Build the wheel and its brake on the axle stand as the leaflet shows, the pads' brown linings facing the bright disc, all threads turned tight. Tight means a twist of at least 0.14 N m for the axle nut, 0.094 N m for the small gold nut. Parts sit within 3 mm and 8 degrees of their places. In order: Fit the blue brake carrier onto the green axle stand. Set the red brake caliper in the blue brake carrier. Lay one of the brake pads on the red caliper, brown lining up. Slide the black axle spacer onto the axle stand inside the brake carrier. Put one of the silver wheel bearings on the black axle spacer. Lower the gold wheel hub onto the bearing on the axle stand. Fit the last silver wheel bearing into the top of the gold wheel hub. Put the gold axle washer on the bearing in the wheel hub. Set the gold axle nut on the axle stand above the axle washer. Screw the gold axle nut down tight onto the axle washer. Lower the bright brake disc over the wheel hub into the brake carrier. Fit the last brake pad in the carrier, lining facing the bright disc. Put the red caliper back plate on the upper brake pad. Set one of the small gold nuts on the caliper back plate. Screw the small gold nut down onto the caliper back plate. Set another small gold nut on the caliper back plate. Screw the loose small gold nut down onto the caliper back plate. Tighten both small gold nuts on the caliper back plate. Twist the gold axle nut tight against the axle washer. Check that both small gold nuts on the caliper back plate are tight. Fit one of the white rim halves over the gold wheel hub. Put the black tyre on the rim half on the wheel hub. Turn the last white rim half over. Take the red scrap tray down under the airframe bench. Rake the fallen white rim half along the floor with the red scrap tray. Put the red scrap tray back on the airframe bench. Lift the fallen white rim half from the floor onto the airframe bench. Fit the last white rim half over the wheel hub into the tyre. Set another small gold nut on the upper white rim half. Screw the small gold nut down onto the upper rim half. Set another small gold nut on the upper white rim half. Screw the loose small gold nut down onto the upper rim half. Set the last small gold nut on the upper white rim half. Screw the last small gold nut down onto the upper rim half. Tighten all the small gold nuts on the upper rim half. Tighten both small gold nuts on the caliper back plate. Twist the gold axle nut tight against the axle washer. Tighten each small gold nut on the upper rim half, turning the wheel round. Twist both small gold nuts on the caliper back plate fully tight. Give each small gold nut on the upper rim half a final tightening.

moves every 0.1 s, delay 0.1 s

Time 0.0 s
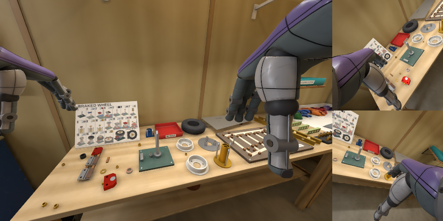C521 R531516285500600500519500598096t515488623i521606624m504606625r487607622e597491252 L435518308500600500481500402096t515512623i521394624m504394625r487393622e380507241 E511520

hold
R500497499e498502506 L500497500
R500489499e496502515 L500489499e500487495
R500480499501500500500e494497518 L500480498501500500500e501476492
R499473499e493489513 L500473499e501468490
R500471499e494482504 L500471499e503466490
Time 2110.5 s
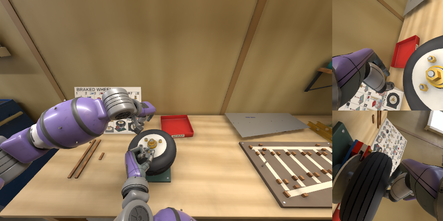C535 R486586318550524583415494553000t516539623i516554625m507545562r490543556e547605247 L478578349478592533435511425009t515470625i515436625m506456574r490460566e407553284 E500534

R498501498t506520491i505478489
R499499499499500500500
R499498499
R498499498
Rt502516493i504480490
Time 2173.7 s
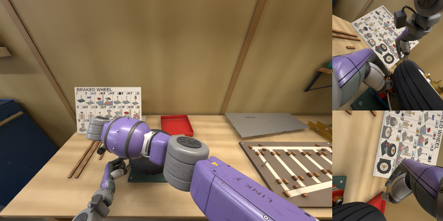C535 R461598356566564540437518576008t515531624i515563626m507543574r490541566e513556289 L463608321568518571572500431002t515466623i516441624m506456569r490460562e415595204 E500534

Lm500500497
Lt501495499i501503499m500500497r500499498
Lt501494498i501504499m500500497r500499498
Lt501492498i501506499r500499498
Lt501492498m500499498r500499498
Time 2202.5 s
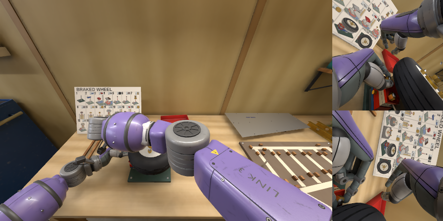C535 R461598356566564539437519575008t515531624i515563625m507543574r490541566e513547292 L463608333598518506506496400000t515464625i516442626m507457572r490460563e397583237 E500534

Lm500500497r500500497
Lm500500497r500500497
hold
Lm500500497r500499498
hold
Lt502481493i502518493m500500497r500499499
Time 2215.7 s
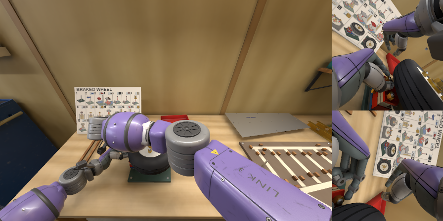C535 R461598356566564539437519575008t515531624i515563625m507543574r490541566e513547292 L463608333597518518519496402006t515468624i515438625m507457574r490460566e396584232 E500534

Lt500501500i500504500
Lt500498499i500502499
Lt501492497i501507497m500500498r500500498
Lt501486496i502512496m500500497r500500497
Lt501486496i502512496m500500497r500500497
Lm500500497r500500497
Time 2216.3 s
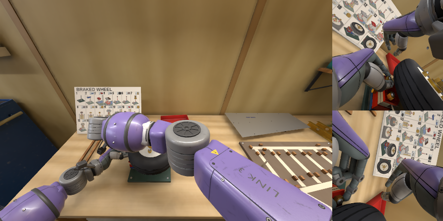C535 R461598356566564539437519575008t515531624i515563625m507543574r490541566e513547292 L463608333597518518519496402002t515465624i516441625m507457572r490460564e396584232 E500534

Li502512496m500500497r500500497
Lm500500497r500500497
Lm500500497r500500497
hold
Lt501486495m500500497r500499498
hold
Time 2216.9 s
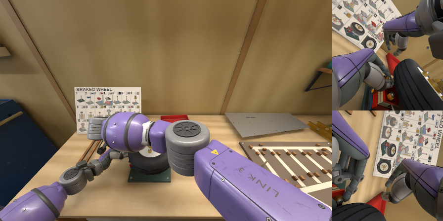C535 R461598356566564539437519575008t515531624i515563625m507543574r490541566e513547292 L463608333597518518519496402002t516465624i516441625m507456567r490460559e396584232 E500534

Lm500500497r500499498
hold
hold
Lm500499499r500498499
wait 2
Lt501479492i503520492r500500501
Lt503472487i505527487
Lt503471487
Lt503470487i505527487r500500499
Lt503470486
hold
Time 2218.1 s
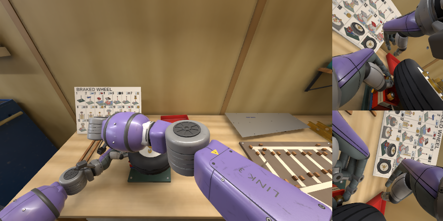C535 R461598356566564539437519575008t515531624i515563625m507543574r490541566e513547292 L463608333597518518519496402001t515465624i516442625m507455563r490457556e396584232 E500534

hold
Lt501484495i502514495
Lt500501500i500501500
Li500499500
Lt500501500i500499500
Lt500501500i500499500
Lt500502500i500498500
Lt500503499i500498499
hold
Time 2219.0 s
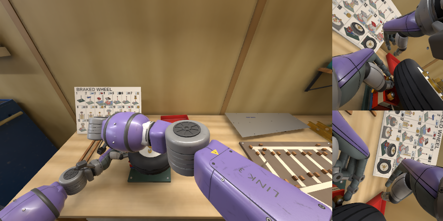C535 R461598356566564539437519575008t515531624i515563625m507543574r490541566e513547292 L463608333597518518519496402006t515468625i517439625m507455563r490457555e396584232 E500534

Lt500502500i499500500m500500502r500501502
Li499500501m500501506r500501505
Li499499501r500502507
Lm500502505r500502506
Lm499502504r500501505
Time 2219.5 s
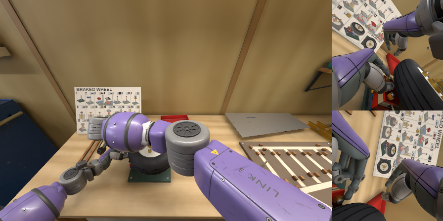C535 R461598356566564539437519575008t515531624i515563625m507543574r490541566e513547292 L463608333597518518519496402009t515471624i516437626m507456568r490459560e396584232 E500534

L500499500m499501503
Lm500500502r500500502
Lm500499502
hold
hold
L490498498i500499500m500499501
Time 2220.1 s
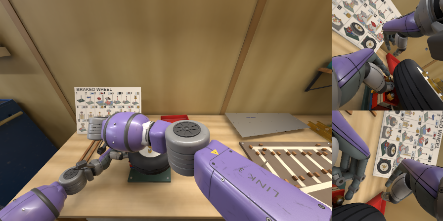C535 R461598356566564539437519575008t515531624i515563625m507543574r490541566e513547292 L463608333597518518519496402009t515471624i515437626m506458573r490460566e396584232 E500534

L481497494501499500500m500499501
L481497486501493500500
L488498479501487500500
L495498475501484500500
L498498473502483501500
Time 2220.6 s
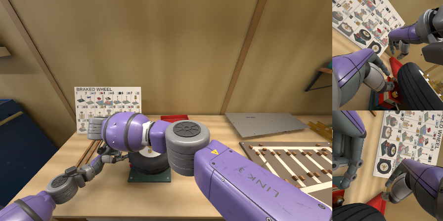C535 R461598356566564539437519575008t515531624i515563625m507543574r490541566e513547292 L456607328595518527528497404010t515471624i516435626m506457574r490460566e395583223 E500534

L500499475502482501500
L502500479501482500500
L506501487501482500500e526514472
L509501494501482500500e531518480
L512502499500483500500e533521488
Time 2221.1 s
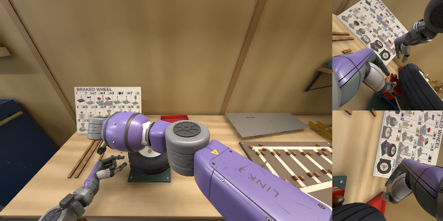C535 R461598356566564539437519576008t515531624i515563625m507543574r490541566e513547292 L455606318581518556557499418010t515471624i516435626m506457574r490460566e402586204 E500534

L514502502500484500500e533521494
L513502505499489499500e524517502
L510501507
L508503508499499499500
L507502508499500499500
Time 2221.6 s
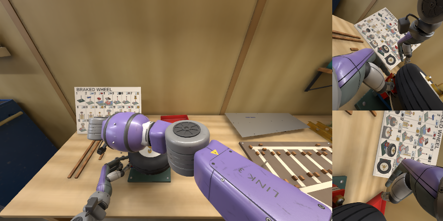C535 R461598356566564539437519575008t515531624i515563625m507543574r490541566e513547292 L461607320567518572574498433010t515471624i516435626m506457574r490460566e415595201 E500534

L504501505
hold
hold
L501501500
L501501501
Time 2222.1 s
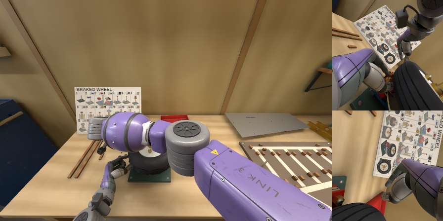C535 R461598356566564539437519575008t515531624i515563625m507543574r490541566e513547292 L463608322567518572574497433010t515471624i516435626m506457574r490460566e416596204 E500534

hold
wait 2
Lt500496500i500506500
hold
Lt500495500i501507500
Lt500496500i501507500
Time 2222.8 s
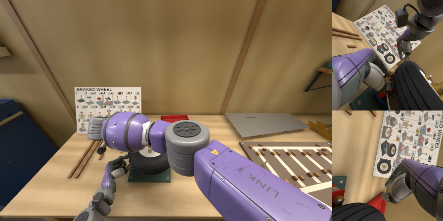C535 R461598356566564539437519575008t515531624i515563625m507543574r490541566e513547292 L463608322567518572574497433005t515468624i516440626m506457574r490460566e416596204 E500534

Lt499500500i500502499
Lt500495498i501507497
Lt501489496i502512495m500500497r500500497
Lt501486495i502515494
Lm500500497r500500497
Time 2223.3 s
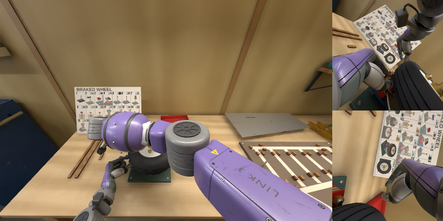C535 R461598356566564539437519575008t515531624i515563625m507543574r490541566e513547292 L463608322567518572574497433002t516466624i516442626m506456573r490460565e416596204 E500534

L500500499t501492498i502510497m500500497r500500497
Lt501490497i502511496m500500497
Lt501492498i502510497m500500497r500500497
Lt500493498i501509497m500500497r500499497
Lt500491497i501511496m500500497
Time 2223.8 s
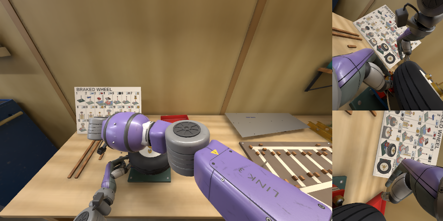C535 R461598356566564539437519575008t515531624i515563625m507543574r490541566e513547292 L463608322567518572574497433002t516466624i516442626m507456568r490460560e416596204 E500534

Lt500495499i501507498m500500497r500499498
Lt500494498i501509497r500499499
Lt501492498i502510497m500499498r500499499
Lt501491497i502512496m500499498r500499499
Lt500489497i502513496
Lt500488496i502514495
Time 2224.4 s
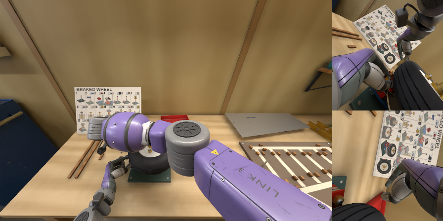C535 R461598356566564539437519575008t515531624i515563625m507543574r490541566e513547292 L463608322567518572574497433002t516466624i516442626m507455563r490457556e416596204 E500534

Lt502480492i504522490
L500500500500501500500t503472488i506529485
L500500500500503500500i506530485
L499500500500506500500t503472487i506530484
L497500500500508500500
L497500501500509500500
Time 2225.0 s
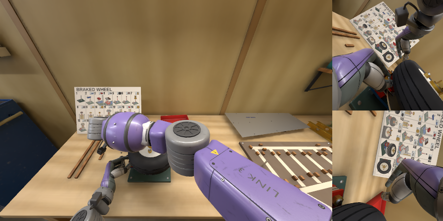C535 R461598356566564539437519575008t515531624i515563625m507543574r490541566e513547292 L463608322571518568570497428000t515464623i516444625m507455563r490457556e414595206 E500534

L496500501500511500500
L496500501500512500500
L495500501500512500500
L495500501500512500500i505527486
L494500500500511500500
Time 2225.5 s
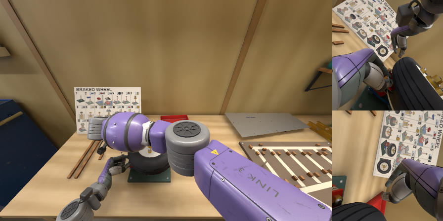C535 R461598356566564539437519575008t515531624i515563625m507543574r490541566e513547292 L464608322583518552553497416000t516463623i516446624m507455563r490457556e404589211 E500534

L494500500500510500500
L494499501500509500500
L493500501500508500500
L493500500500506500500
hold
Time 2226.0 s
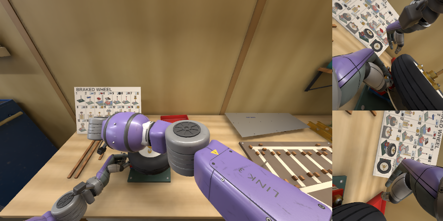C535 R461598356566564539437518575008t515531624i515563625m507543574r490541566e513547292 L464608322591517537538497408000t516462623i517446625m507455563r490457556e398585216 E500534

hold
Lt502480492i503520490
Lt501493498i501507497
Lt500501500i500499500
Li500499500
Lt500500499i500499499
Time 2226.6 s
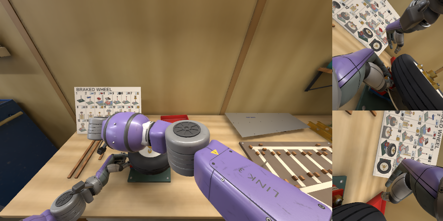C535 R461598356566564539437519575008t515531624i515563625m507543574r490541566e513547292 L464608322592517536537497407000t516465624i517444625m507455563r490457556e397585217 E500534

Lt500500499i500499499
Lt500501499i500498499
Lt500501499
Li500499500
hold
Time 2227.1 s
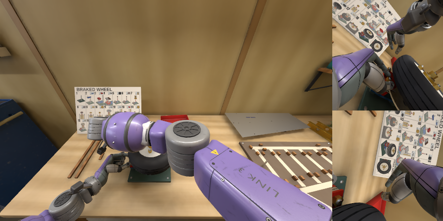C535 R461598356566564539437519575008t515531624i515563625m507543574r490541566e513547292 L463608322592518536537497407007t516469623i517441624m507455563r490457556e397585216 E500534

Lt499502501i498497501m500501511r500502510
Lt500497500i499502499m500501510r500502509
Lt500492499i500507498m500500505r500501504
Lt499500501i499497501m499500502r500500502
L500500500500498500500m499500502
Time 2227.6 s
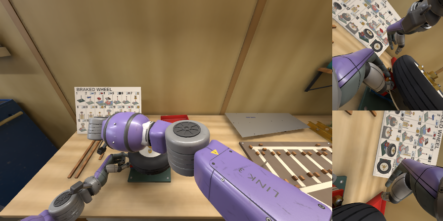C535 R461598356566564539437519575008t515531624i515563625m507543574r490541566e513547292 L463608322592518536537497407005t515468623i516442624m507456571r490459564e397585216 E500534

L500499499500494500500t499502501i499494501
L501500498500489500500i499495501
L502500497500484500500i499497500m500500501
L502500496500480500500i500499500
L502500496500479501500
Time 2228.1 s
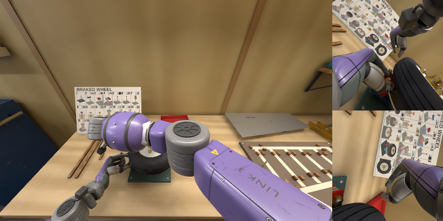C535 R461598356566564539437519575008t515531624i515563625m507543574r490541566e513547292 L463608322583518552554497416010t515471625i515435626m506456574r490459566e401587212 E500534

L503500497500480500500t500499500i500501500
L503500498500481500500
L502500499500486500500
L501500499500491500500
hold
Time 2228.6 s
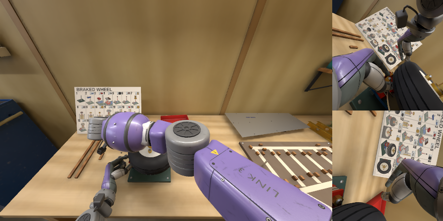C535 R461598356566564539437519575008t515531624i515563625m507543574r490541566e513547292 L463608321563518575577497436009t514470625i515436626m506456575r490459566e416596204 E500534

Lt501500499
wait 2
Lt500498500i500503500
Lt500497500i500505500
L501500500t500496501i500505500
Li501506500
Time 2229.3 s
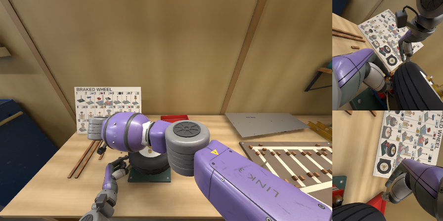C535 R461598356566564539437519575008t515531624i515563625m507543574r490541566e513547292 L463608321562518577578497438006t515468624i515440626m506456575r490459566e419597203 E500534

Lt500496500i501506500
Lt500497499i500504499
Lt501492497i501508496m500500498r500500499
Lt501486495i502513494m500500497r500500497
Lt501485495i502514494m500500497
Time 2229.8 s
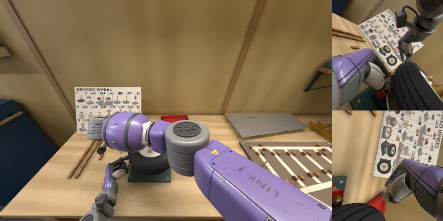C535 R461598356566564539437519575008t515531624i515563625m507543574r490541566e513547292 L463608321562518577578497438002t515466624i516443625m506456574r490459565e419597203 E500534

Lm500500497r500500497
Lt501487496m500500497r500500497
Lm500500497
Lm500500497r500500497
hold
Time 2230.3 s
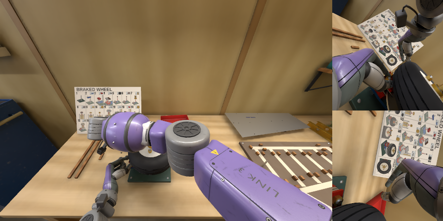C535 R461598356566564539437519575008t515531624i515563625m507543574r490541566e513547292 L463608321562518577578497438002t515466624i516443625m506456569r490459560e419597203 E500534

Lm500500497r500499497
hold
Lm500500497r500499498
hold
Lm500500497r500499499
